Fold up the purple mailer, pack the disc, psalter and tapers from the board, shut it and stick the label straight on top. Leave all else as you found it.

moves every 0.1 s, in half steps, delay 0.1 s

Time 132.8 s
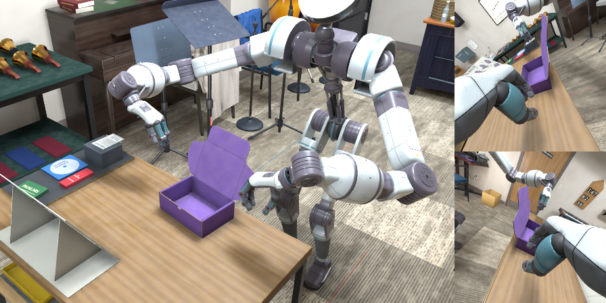C531 R441716620518598495569483430034t521531654i530585654m505585654e455690736 L534721530486599506587515453030t521467653i530417654m506417655e661708547

L599480450503486503500
L599482450503486503500
L599480450502486504500e592470515
L598480449502486504500e589466515
L598480449503486503500
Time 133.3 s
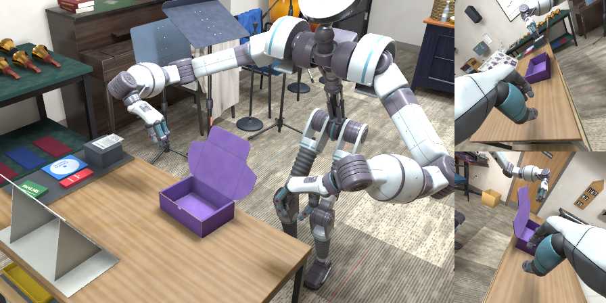C531 R441716619518598495569483430034t521531654i530585654m505585654e455690736 L559716517482598506592519465030t521467653i530417654m506417655e685703550

L599482450503486503500
L599480450503484503500
L599480450502484504500
L599480450502486504500
L599480450502486501500
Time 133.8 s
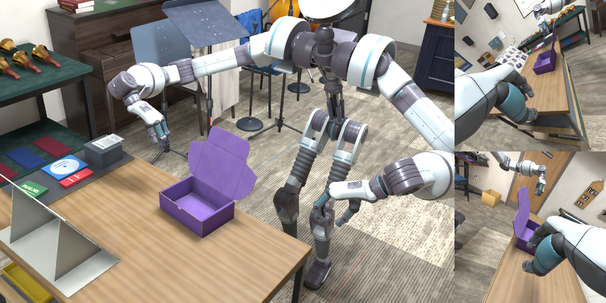C531 R441716619518598495569483430034t521531654i530585654m505585654e455690736 L585710504477597505595523478030t521467653i530417654m506417655e707694556

L596480450502486501500
L591482454502486504500e558454525
L572486464502490501500
L550490474500492500500
L523496488500496500500
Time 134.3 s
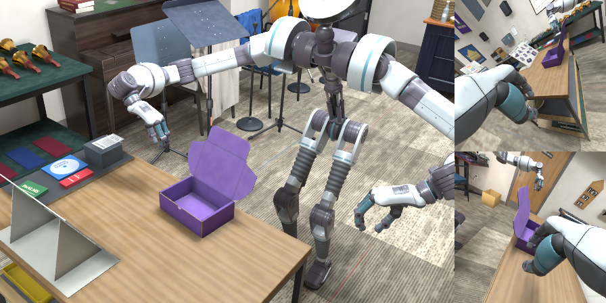C531 R441715620518598495569483430034t521531654i530585654m505585654e455690736 L610705491474596503596527490030t521467653i530417654m506417655e723682563

R498502499 L507500495
hold
hold
hold
hold
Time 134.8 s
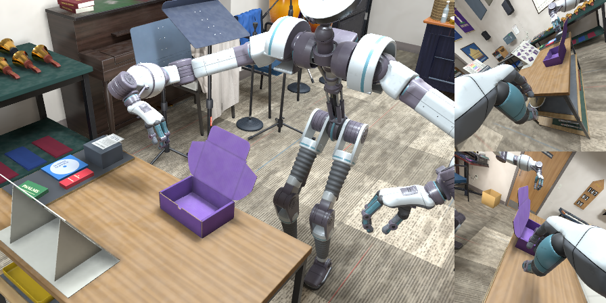C531 R441716619518598495569483430034t521531654i530585654m505585654e455690736 L612705490474596503596527491030t521467653i530417654m506417655e724682563

R502498501 L500498503
R502498501 L502498504
hold
hold
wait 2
B500499500
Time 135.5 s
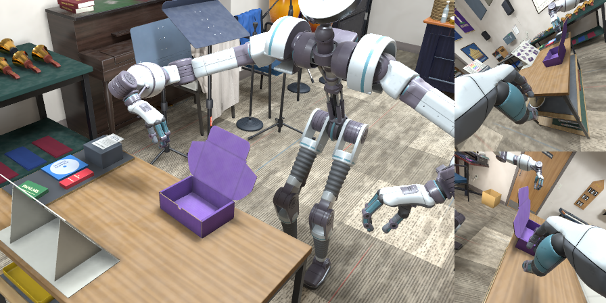C531 R441715620518598495569483430034t521531654i530585654m505585654e455690736 L612704491474596503596527491030t521467653i530417654m506417655e724681563

B501496501
B502492501
B504488501
B505485501
B505482502
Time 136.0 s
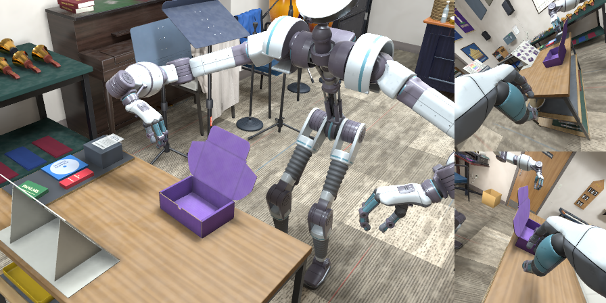C531 R438715620518598495569483430034t521531654i530585654m505585654e452690737 L609704492473596503596527492030t521467653i530417654m506417655e722681565

B506479503
B507477504
B508474504
B508471503
B509468503
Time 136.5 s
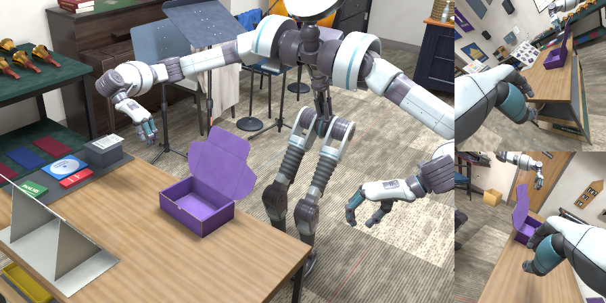C531 R427715623518598495570483431034t521531654i530585654m505585654e441690739 L600704496473596503596527493030t521467653i530417654m506417655e712681570

B510466504
R499500502 B511465505
B511463505
B511462505
B511461505
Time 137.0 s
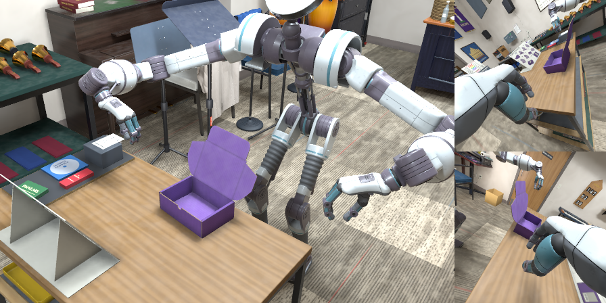C531 R409715628519598495571483432034t521531654i530585654m505585654e419690745 L584704504473596502596527494030t521467653i530417654m506417655e694681581

B512460505
B512459505
B512459505
B512459505
B512460505
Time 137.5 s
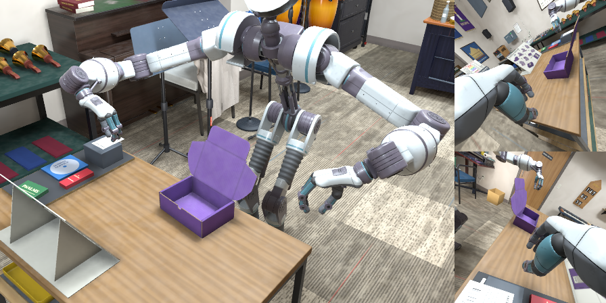C531 R391715632519598496572483433034t521531654i530585654m505585654e402690749 L568704511474596502596527496030t521467653i530417654m506417655e679681588

B512461505
B511461505
B511462505
B510464504
L500500500 B510466504
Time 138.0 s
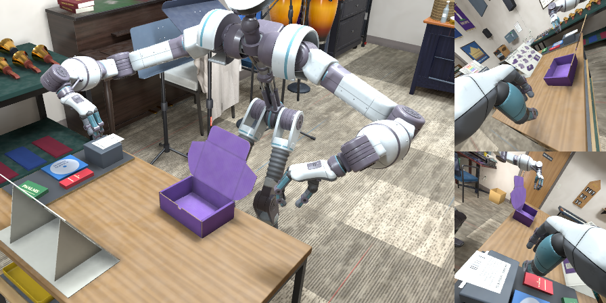C531 R373715636519598496574483434034t521531654i530585654m505585654e381690753 L552704518473596501596527498030t521467653i530417654m506417655e661681598

B510468504
B509470504
B508473503
B507475503
B506478503
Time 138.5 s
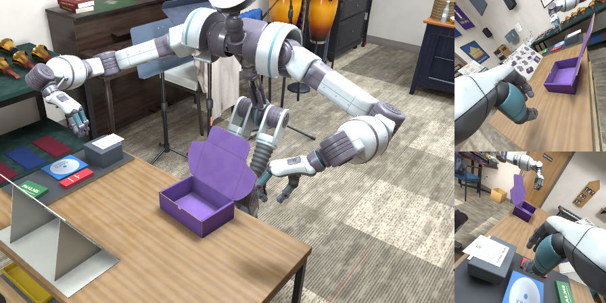C531 R358716639519598496574483435034t521531654i530585654m505585654e364690756 L539704524474596501596526499030t521467653i530417654m506417655e646682605

B505481503
B505484502
B504487501
B503491501
B502495501
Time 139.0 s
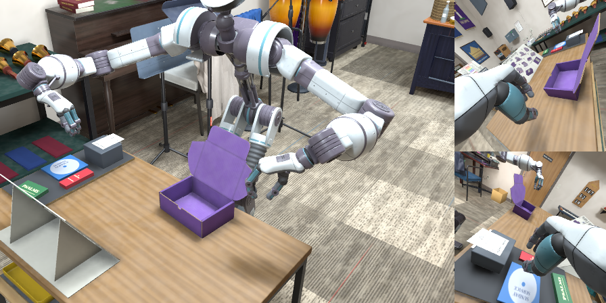C531 R350716640519598496575483436034t521531654i530585654m505585654e354690758 L531704527474596501596526500030t521467653i530417654m506417655e637682609

hold
hold
hold
hold
hold
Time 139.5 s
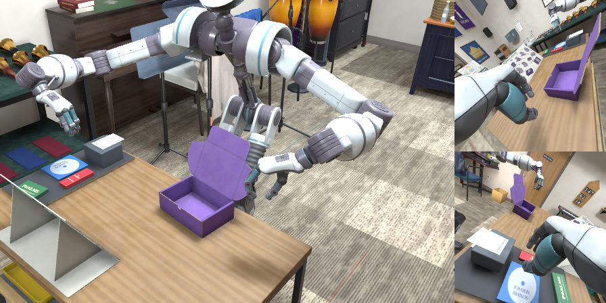C531 R350715640519598496575483436034t521531654i530585654m505585654e353690757 L532704527473596501596527500030t521467653i530417654m506417655e637682609

Ri500501500
Rt500491501i500513500m500505500
Rt500470501i500536497m500521500
Rt500444491i500556487m500548493
Rt499441481i500558478m500563481
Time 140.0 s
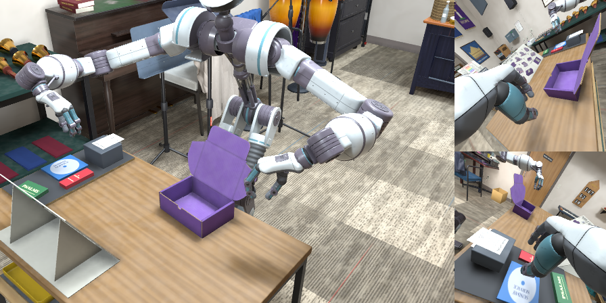C531 R350715640519598496575483436071t521512655i530609654m505598655e353690758 L531704527473596501596527500030t521467653i530417654m506417655e637682609

Rt499456478
Rt499477483i500519487
Rt501491491m501512492
Rt501497496
hold
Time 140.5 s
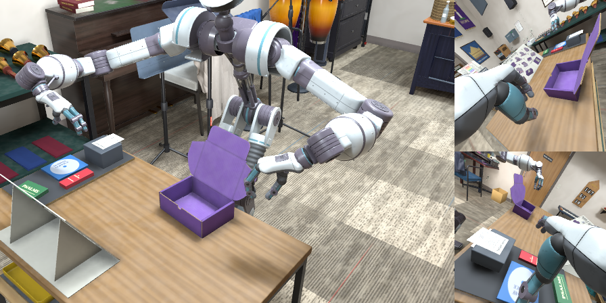C531 R350715640519598496575483436119t521456631i530659631m506658634e353690758 L531704527473596501596527500030t521467653i530417654m506417655e637682609

Rm500499500
R493512493501500504500t500504503i500497504m500495505
R483528483503498514500t500507507i500493507m500491508
R475542475503498520500t500510509i500490509m500490509
R470546470503498523500t500511509i500489509m500489509
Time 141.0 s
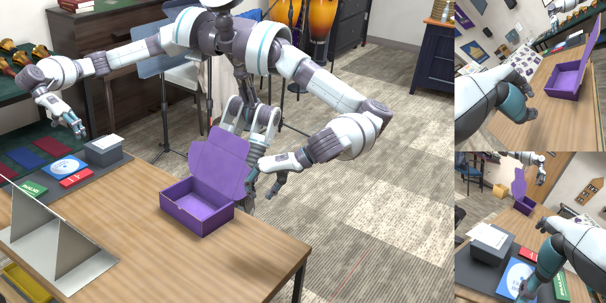C531 R346720637511599498577490437119t521462636i530653637m506652640e353691754 L531704527474596500596526500030t521467653i530417654m506417655e637682609

R473540476503498520500t500511508i500489509m500489509
R483528483503498514500t501509506i500489509m500489508
R489514492501500510500i500495504m500495504
Rt500504502i500494503m500496502
Rt500503501
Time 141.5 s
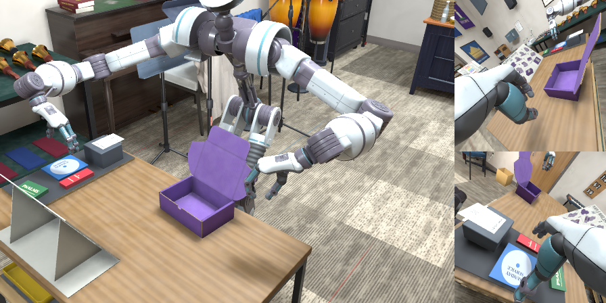C531 R341727634500600500578500437119t522475645i530640648m506639650e354692749 L531704527474596501596526500030t521467653i530417654m506417655e637682609

R500500500t500503502i500499501
Rt500500499i500495502m500497501
Rt500495497i500499500m499500500
Rt500501501
Rt500507502i500498501m500499500
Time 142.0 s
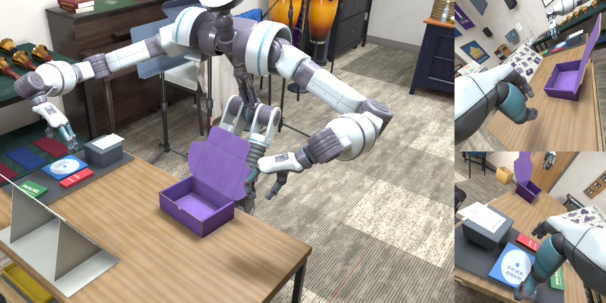C531 R341727634500600500578500437119t522475645i530636649m506637650e354692750 L531704527473596501596527500030t521467653i530417654m506417655e637682609

Rt500516505i500492503m500495501
Rt500498499i500503499m500501500
R499518501499500499500t500496499i500503499m500501500
R496548501499500496500i500505498m500503499
R494572503499500496500
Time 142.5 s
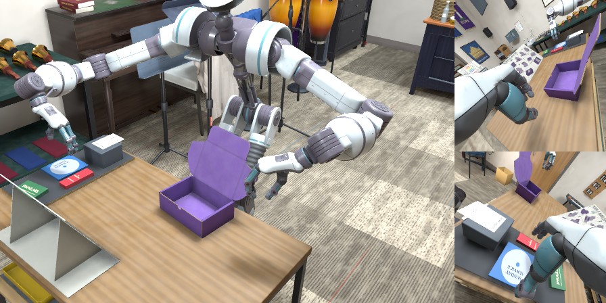C531 R341730634500600499578499437119t522480647i530636649m506637651e354692750 L532704527473596500596527500030t521467653i530417654m506417655e637681609

R493580501497500497500t500499500m500501500
R496572501e508520506
R499558501
R499542501
R501532501
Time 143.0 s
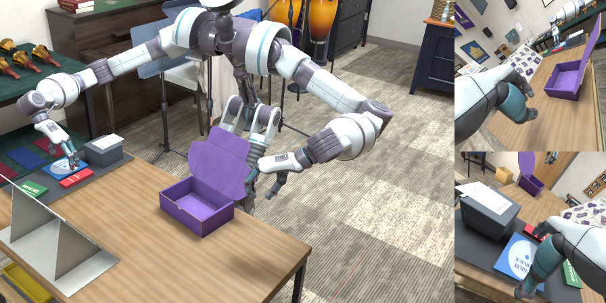C531 R340747634503600498578497437119t521479647i530637649m506638650e356698751 L531704527473596500596527500030t521467653i530417654m506417655e637682609

R503522497
R507508493
R513502490
R514500489
R511502492
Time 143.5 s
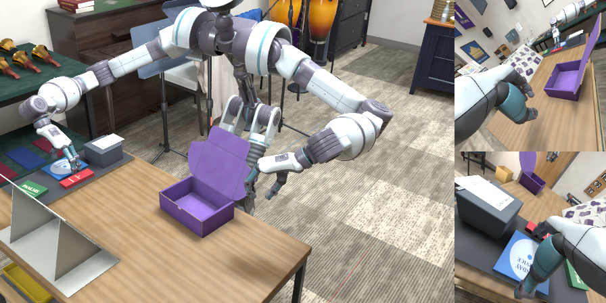C531 R342751633502600498578497437119t521479647i530637649m506638650e357700750 L531704527474596500596526500030t521467653i530417654m506417655e637682609

R504502496
R497506503
R493510507
R493510507
R494508503
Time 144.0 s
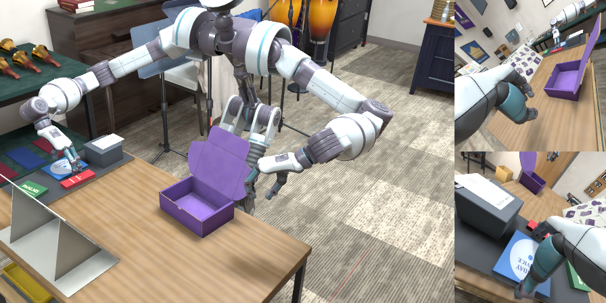C531 R342752633502600498578497437119t521479647i530637649m506638650e358701750 L531704527473596501596527500030t521467653i530417654m506417655e637682609

hold
R500504500
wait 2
Ri500502499m500499500
R500500500501500501500t500504502i500498501m500496502
R501502499503500503500t500507504i500494504m500492504
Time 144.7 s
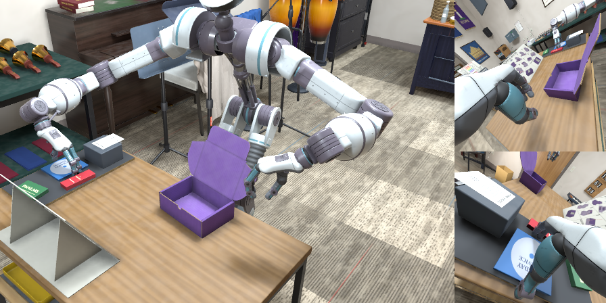C531 R341753633502600498578497437119t521479647i530637649m506638650e358701750 L531704527473596501596527500030t521467653i530417654m506417655e637682609

Rt500510505i500491506m500490504
Rt500510504i500489504m500488502
R499504501t500501500i500498500m500499500
Rt500509502i500496501m500498500
Rt500521504i500491502m500497501
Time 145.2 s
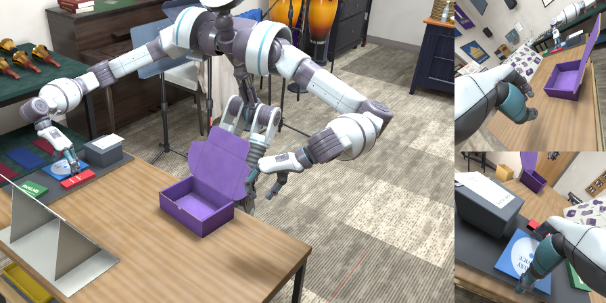C531 R342753633501600499578498437119t521485651i530628654m506629654e358701749 L532704527473596500596527500030t521467653i530417654m506417655e637682609

Rt501530505i499486503m500493501
Ri499485503
Rt501531505i499480504m500488501
Rt501530505i500481504
R499504501t501529505i500482504m500490501
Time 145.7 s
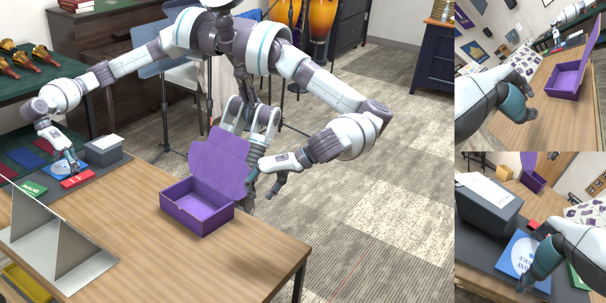C531 R342753633502600499578498437119t521487652i530627654m506627654e358701750 L532704527473596500596527500030t521467653i530417654m506417655e637682609

R499488501i500484503
R499468501t501531505
R499442499t502535506i499484503
R500424500t502536506e486468500
R500404500e483462500
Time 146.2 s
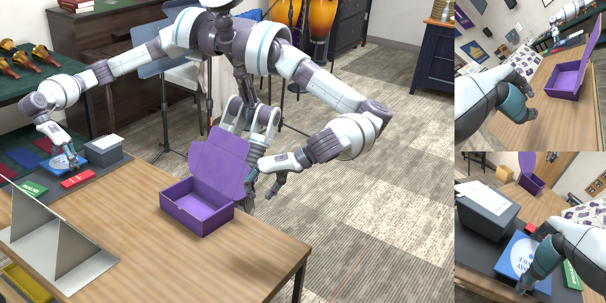C531 R342745633501600499578499437119t521485652i530625655m506626655e357699750 L531704527474596501596526500030t521467653i530417654m506417655e637682609

R506394497e484462496
R531404486
R558424473
R585456460503502500500
R598482453
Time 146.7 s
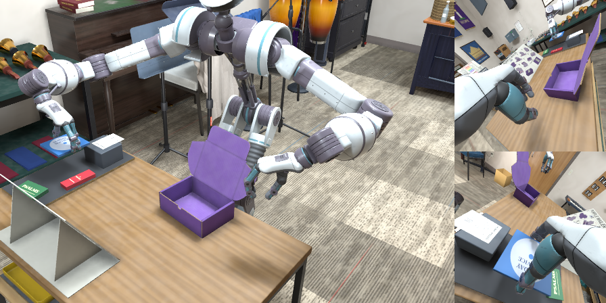C531 R350722629501600499578499437119t521486652i530625655m505626655e353691748 L531704527474596501596526500030t521467653i530417654m506417655e637681609

R603498451500502500500
R603500451499502499500e507516467
R605500452499504499500
R605498452
R605500452
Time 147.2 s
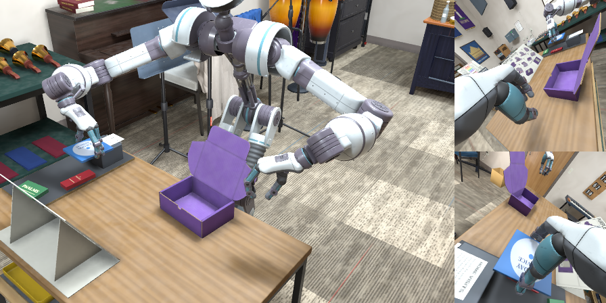C531 R377721616500600500576500435119t521486652i530625655m505626655e355695739 L531704527474596501596526500030t521467653i530417654m506417655e637682609

R603500451499502499500
R603500451
R605498452499502499500
R605498452500502500500e521514439
R603500451e524512436
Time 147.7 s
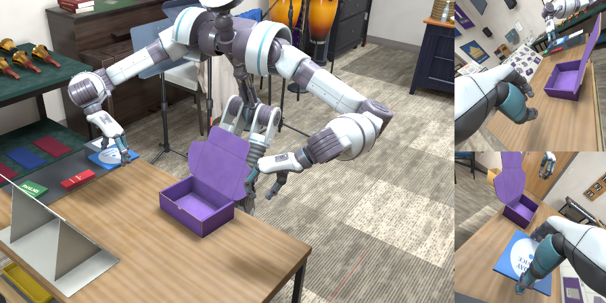C531 R404721604501600500575500433119t521486652i530625655m505626655e360701724 L531704527474596501596526500030t521467653i530417654m506417655e637682609

R603500451499502501500e527514434
R605500452499504499500e531516432
R605498452
R603498453
R603500453499502501500
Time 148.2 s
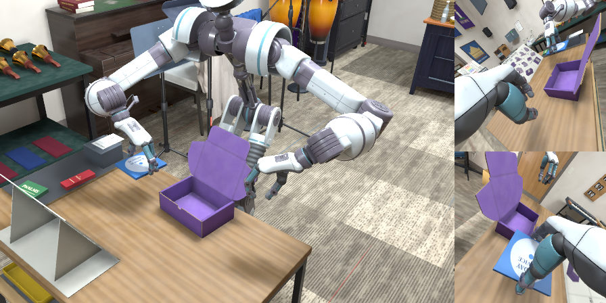C531 R431721591501600501573500432119t521486652i530625655m505626655e368704705 L531704527474596501596526500030t521467653i530417654m506417655e637682609

R603500451
R603498451497502500500
R605500452499502499500t501537506i500485503
R605500452499504499500
R605500452
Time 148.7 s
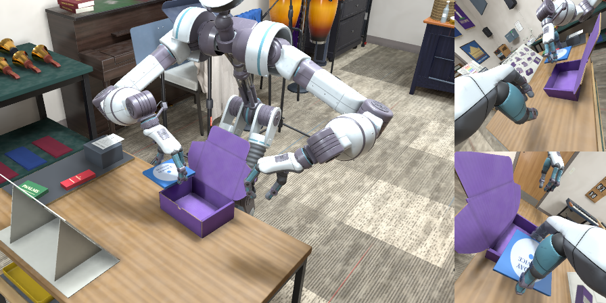C531 R459721578500600501572501430119t521486652i530625655m506626655e381706685 L531704527474596501596526500030t521467653i530417654m506417655e637682609

R600498453
R591504458499502501500
R561518473e537502469
R528532489e516512496
R503526497e501512507
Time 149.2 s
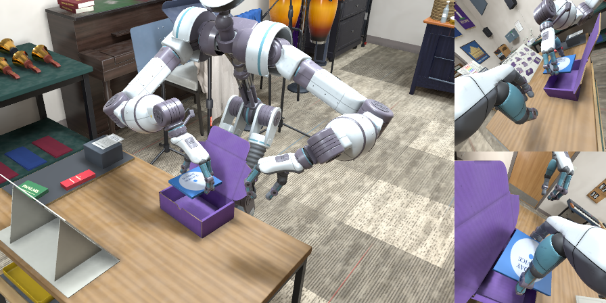C531 R480724568499600501570501429119t521486652i530625655m506626655e396706669 L532704527474596501596526500030t521467653i530417654m506417655e637681609

hold
R497498500499500499500
hold
R501504501
R501520501
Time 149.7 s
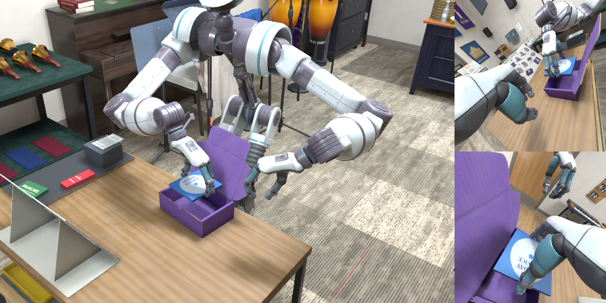C531 R480726568500600500570500429119t521486652i530625655m506626655e396708670 L531704527473596500596527500030t521467653i530417654m506417655e637682609

R503540500
R503554500t502538506
R503558500
R501560501
R500560500
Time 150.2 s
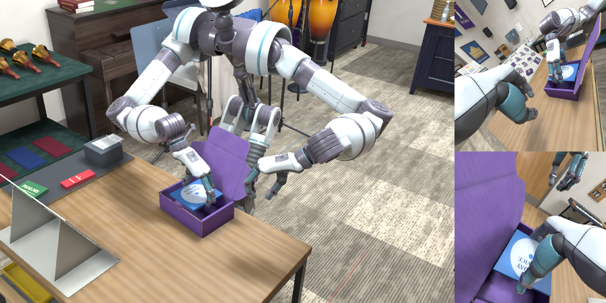C531 R481738568500600500570500429119t521486652i530625655m506626654e397713672 L531704527473596501596527500030t521467653i530417654m506417655e637682609

R500562500
R500558500
R499546501
R499532501
R500526500
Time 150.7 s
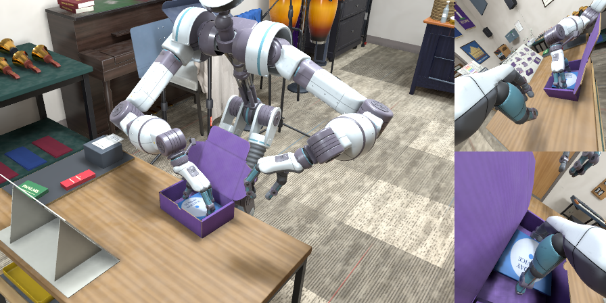C531 R481752568500600500570500429119t521486652i530625655m506626654e400719677 L531704527474596501596526500030t521467653i530417654m506417655e637682609

R500524500
R500514500
hold
R500508500
hold
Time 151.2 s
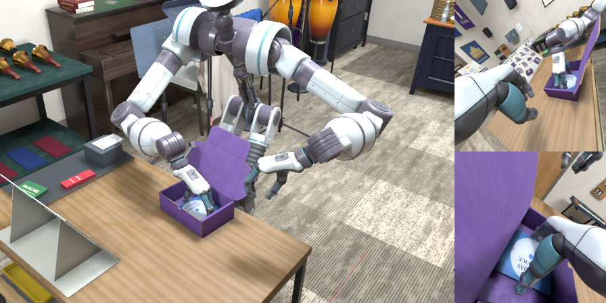C531 R481755568501600499570499429119t521486652i530625655m506626654e400721678 L531704527473596500596527500030t521467653i530417654m506417655e637682609

Rt502529505i500492502m500494500
R500504500t500509503i500497501m500498500
R500500500t500499500i500501500m500501500
R500498500
Ri500501500m500501500
Rt500499500i500501500m500501500
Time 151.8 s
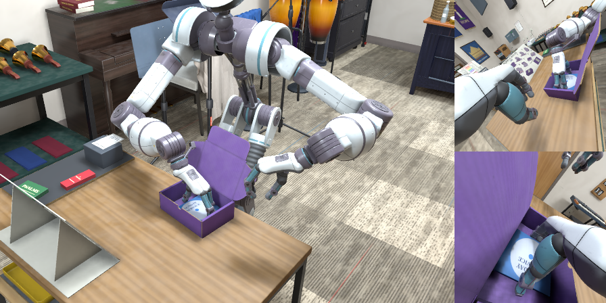C531 R481755568500600500570500429119t521484651i530627654m506627654e400721678 L531704527473596501596527500030t521467653i530417654m506417655e637682609

R500496500t500498499i500503499m500503500
R500478500t500494496i500509496m500510497
R500456500t500493496i500510495m500510496
R497432497t500497498i500509496m500506497e486466480
R492416497i500508496
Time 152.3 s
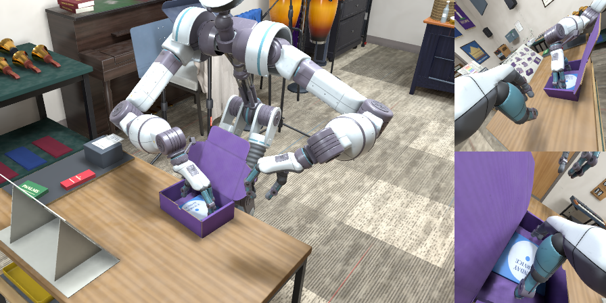C531 R481749568500600500570500429119t521478648i530632653m506637651e399719677 L531704527473596500596527500030t521467653i530417654m506417655e637682609

R473410504500504500500t500502501
R455420517501508499500
R429450531500514500500
R411476544500518500500
R402496552503520500500
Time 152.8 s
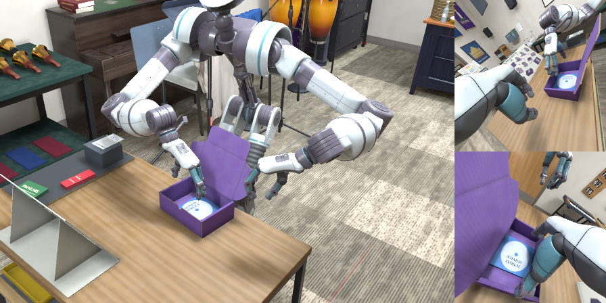C531 R469730572500600500565500424119t521480648i530635652m506637651e391711677 L532704527473596501596527500030t521467653i530417654m506417655e637682609

R401496554503520500500
R402498552501518501500
R401496551500518500500e443490582
R402496552500520500500
R402496552501520501500
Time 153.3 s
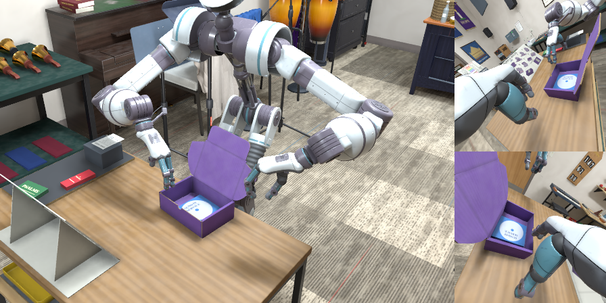C531 R443729586500600500551499414119t521480648i530635652m506637651e376711698 L532704527473596500596527500030t521467653i530417654m506417655e637682609

R402496552503520500500
R401496551503518500500
R401496551500520500500
R404496551500520500500
R402496552501520501500
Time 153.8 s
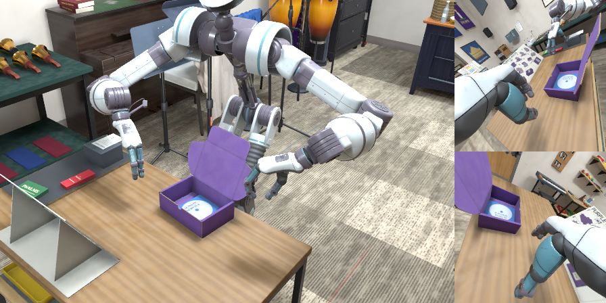C531 R418728600500600499534499406119t521480648i530635652m506637651e365708721 L531704527473596500596527500030t521467653i530417654m506417655e637682609

R402496552501518501500e470470581
R401496548501520501500e475468579
R398496540500522500500e480472571
R394496524500524500500e486476554
R391500510501526499500e489480537
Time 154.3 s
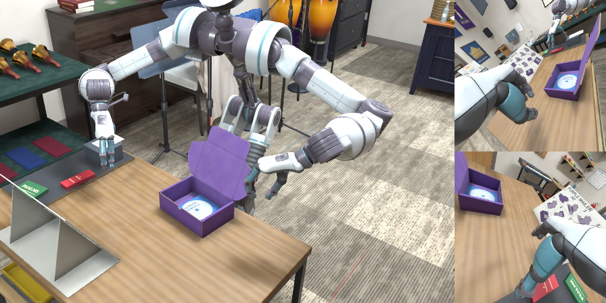C531 R389727612500600500514500401119t521480648i530635652m506637651e358701745 L531704527473596500596527500030t521467653i530417654m506417655e637682609

R393498491500528500500
R393500477501528501500
R395500466501530501500
R397500462500530503500
R397500459500530503500
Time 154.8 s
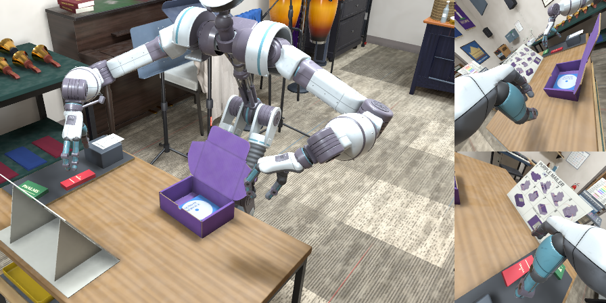C531 R363727608501600501490501400119t521480648i530635652m506637651e357699744 L531704527474596500596526500030t521467653i530417654m506417655e637681609

R397498459499530501500
R397500459499530501500
R398500458500530503500
R401500458500530503500
R407500460499528504500e501486451
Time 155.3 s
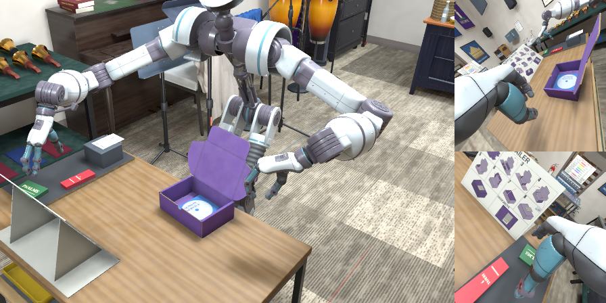C531 R336726597502600501464501407119t521480648i530635652m506637651e357698733 L531704527474596500596526500030t521467653i530417654m506417655e637681609

R426500469499522504500
R451500479499514504500
R477500489500508503500
R493500496
hold
